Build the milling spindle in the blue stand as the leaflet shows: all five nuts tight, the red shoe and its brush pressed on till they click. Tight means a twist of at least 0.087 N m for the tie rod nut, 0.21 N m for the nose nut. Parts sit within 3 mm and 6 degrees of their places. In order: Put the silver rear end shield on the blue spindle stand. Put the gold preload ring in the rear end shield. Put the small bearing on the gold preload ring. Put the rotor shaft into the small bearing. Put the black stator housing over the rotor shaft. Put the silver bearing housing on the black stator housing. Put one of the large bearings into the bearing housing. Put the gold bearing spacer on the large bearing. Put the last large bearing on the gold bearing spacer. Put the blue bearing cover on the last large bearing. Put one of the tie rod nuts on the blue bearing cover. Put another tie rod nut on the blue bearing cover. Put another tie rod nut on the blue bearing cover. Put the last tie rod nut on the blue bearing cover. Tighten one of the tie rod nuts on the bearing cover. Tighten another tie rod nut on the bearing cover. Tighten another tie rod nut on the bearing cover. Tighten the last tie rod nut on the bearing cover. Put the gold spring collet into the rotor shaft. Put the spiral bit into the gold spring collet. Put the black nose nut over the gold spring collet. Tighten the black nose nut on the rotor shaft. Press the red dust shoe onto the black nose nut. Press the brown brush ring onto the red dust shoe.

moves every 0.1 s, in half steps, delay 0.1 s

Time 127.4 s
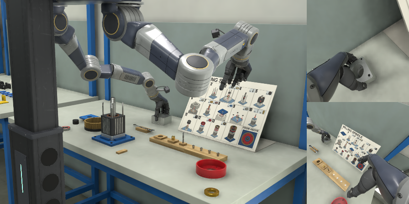C513 R569558577470594517549500587096t515488623i524606624m506606626r490541566l478539559e528536487 L513625711499600500442500418074t515497625i521407626m504407625r487407621l473412609e430555654

Ll500499500
Li500517500r501506500
hold
hold
L497478499
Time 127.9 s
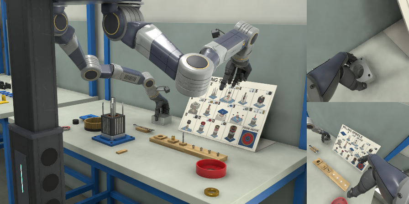C513 R570558577470594517549500587096t515488623i524606624m506606626r490541566l478539559e528536487 L513625711499600500442500418074t515497625i521408626m504407625r488408621l473411609e430554654

L497456499
L498436501
L497424499
L497430499e491488516
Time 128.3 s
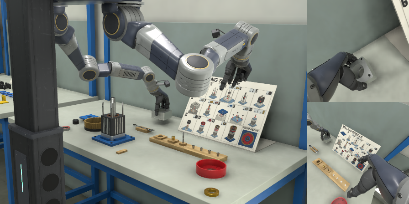C513 R570558577470594517549500587096t515488623i524606624m506606626r490541566l478539559e528536487 L513614711500600500442500418074t516497625i521408626m504407625r488408621l473411609e426555656

L497450499t499468496l500501500e495486515
L497474499
hold
hold
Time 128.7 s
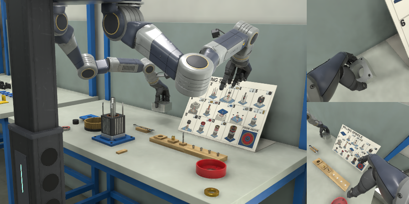C513 R570558577470594517549500587096t515488623i524606624m506606626r490541566l478539559e528536487 L513608711500600500442500418074t515497625i521408626m504407625r488408621l473412609e425553657

hold
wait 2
L497494499
L497494497
hold
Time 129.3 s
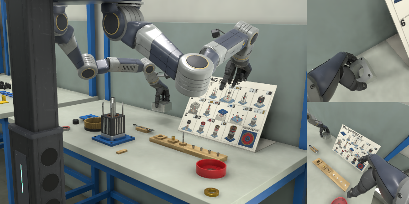C513 R570558577470594517549500587096t515488623i524606624m506606626r490541566l478539559e528536487 L513608711500600500442500418074t515497625i521408626m504407625r488408621l473412609e425553657

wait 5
Lt498468497m501510499l500499500
B497503500
B489509500
B478517500
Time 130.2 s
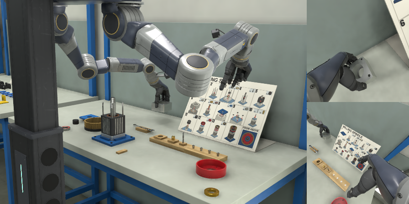C513 R569559577470594517549500587096t515488623i524606624m506606626r490541566l478539559e527536487 L513608711499600500442500418074t514497625i521408626m504407625r488408621l472410609e424553657

B468525500
B461531499
B455535499
B452538500
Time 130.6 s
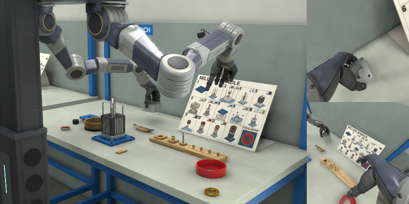C513 R550558574470594517549500587096t515488623i524606624m506606626r490541566l478539559e504536483 L494608708500600500442500418074t514497625i521408626m504408625r488407621l473411609e401554654

Lt501468497m500510500l500501500 B451539500
B453537499
B457534499
B463529500
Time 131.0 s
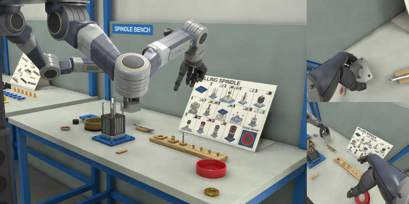C513 R526558571470594517549500587096t515488623i524606624m506606626r490541566l478539559e485536481 L470608705500600500442500418074t514497625i521408626m504408625r488408621l473412609e382553652

L502496499 B470523500
B480516500
B490508500
hold
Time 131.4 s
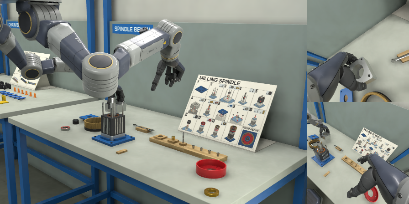C513 R508558569471594517549499587096t515488623i524606624m506606626r490541566l478539559e467536479 L452608703500600500442500418074t514497625i521408626m504408625r488408621l472412609e365553650

hold
hold
Lt502468497r500506501l500499500
hold
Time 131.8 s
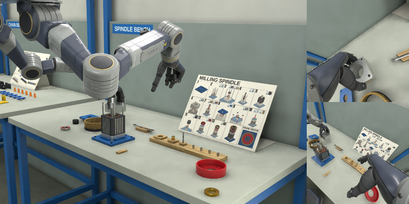C513 R510559569470594517549500587096t515488623i524606624m506606626r490541566l478539559e467536479 L454608703499600500442500419074t514497625i521408626m504408625r488408621l472412609e365553649

hold
Lr500504500l500501500
hold
hold
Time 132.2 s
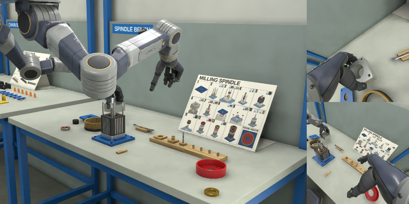C513 R508558569470594517549500587096t515488623i524606624m506606626r490541566l478539559e467536478 L452608702500600500442500418074t515497625i521408626m504408625r488408622l472411609e365553649

hold
L495468498
L495440498
L496412500
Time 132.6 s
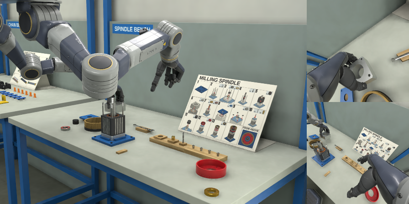C513 R509558569470594517549500587096t515488623i524606624m506606626r490541566l478539559e467536478 L453604702499600500442500418074t515497625i521408626m504408626r488408622l472411609e364553650

L497400497
L500394487
L500400472500502500500e505474519
L502428442500504500500e499490509
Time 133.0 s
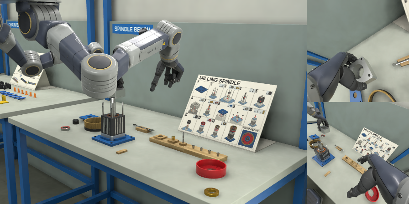C513 R509558569470594517549500587096t515488623i524606624m506606626r490541566l478539559e467536478 L453584700500600500442500419074t515497625i521408626m504408626r488408622l472411609e364548654

L503456411498506501500e500506494
L504476396498508501500e503516484
L505480393500508500500e506516483
L506484391500508500500e511516483
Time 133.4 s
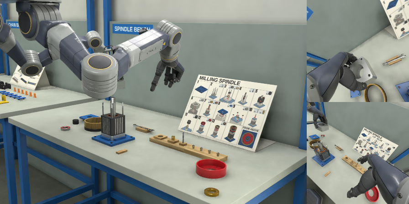C513 R509558569470594517549500587096t515488623i524606624m506606626r490541566l478539559e467536478 L454575682500600500438500421074t515497625i521408626m504408626r488408622l472411609e364551651

L506484391498508501500e515512484
L505484393498508501500e519508482
L505484393500508500500e523506483
L505484393500508500500e528504483
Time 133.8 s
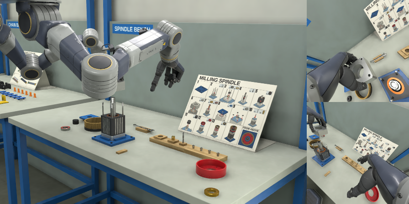C513 R509558569470594517549500587096t515488623i524606624m506606626r490541566l478539559e467536478 L456572661500600500434500425074t515497625i521408626m504408626r488408622l472411609e366553648

L503490401498508501500
L503512433
L500538466500502500500
L498544488t499468497r500505500l500499500
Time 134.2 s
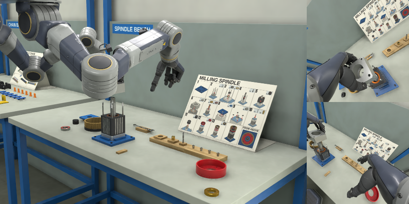C513 R509558568470594517549500587096t515488623i524606624m506606626r490541566l478539559e467536478 L457573641500600500431500428074t515497625i521408626m504408626r488408622l472411609e370557643

L497536497
L496518501
L496504500l500502500
hold
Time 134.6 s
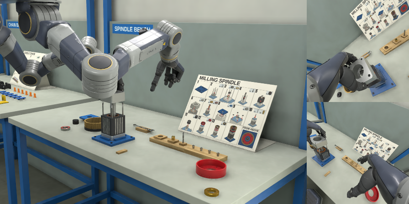C513 R509558569470594517549500587096t515488623i524606624m506606626r490541566l478539559e467536478 L457580640500600500430500428074t515497625i521408626m504408626r487408622l472410609e368559641

hold
Lt500468497l500498500
hold
hold
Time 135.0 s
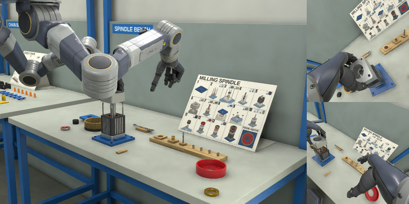C513 R509558568470594517549500587096t515488623i524606624m506606626r490541566l478539559e467536478 L457580640500600500430500428074t515497625i521408626m504408626r487408622l472411609e368559641

Ll501502500
hold
hold
Lr501505500l500498500
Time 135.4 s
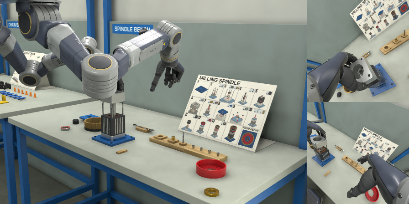C513 R509558569470594517549500587096t515488623i524606624m506606626r490541566l478539559e467536478 L457580640500600500430500428074t515497625i521408626m504408626r487408622l473412609e368559641

hold
hold
Ll500502501
hold
hold
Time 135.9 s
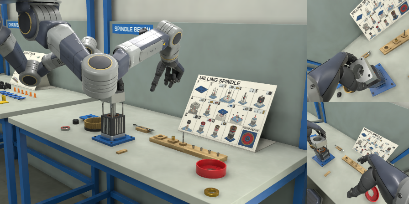C513 R509558569470594517549500587096t515488623i524606624m506606626r490541566l478539559e467536478 L457580640500600500430500428074t515497625i521408626m504408626r488408622l473412610e368559641

hold
Lt501468497l500498500
hold
hold
hold
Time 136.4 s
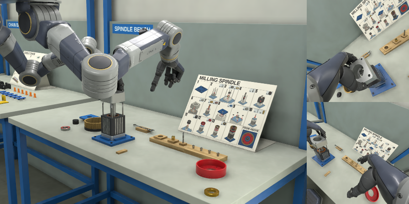C513 R509558569470594517549500587096t515488623i524606624m506606626r490541566l478539559e467536478 L457580640500600500430500428074t515497625i521408626m504408626r488408622l472411609e368559641

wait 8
L496496500500502500500
L496498501
L496502501
L496506500
L496508500
